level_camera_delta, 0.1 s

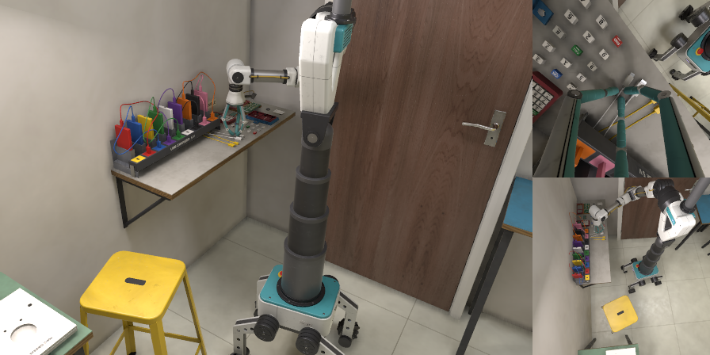R -103 899 1854, 0 100 0, -22 0 -97, 12, tips 0 -12 200, 10 6 199, -11 6 199. Base. Camera 1737, 2 52 85, 100 -4 0

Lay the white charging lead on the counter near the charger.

R500510500500500500501t500500500i501500500m500500500 B500500500
